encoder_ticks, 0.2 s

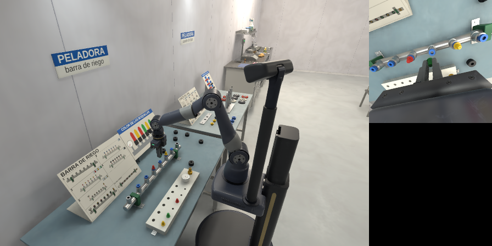R joints -17 32 80 0 68 17, 509 143 167, 0 1 -100, 0 -100 -1, 12. Torso joints 505. Base. Camera -69 985 925, 38 -80 -47, -90 -43 -1
1850,2416,2953,2054,2821,2243,12,505,0,0,2048

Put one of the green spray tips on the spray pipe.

1860,2428,2955,2051,2802,2234,8,505,0,0,2048
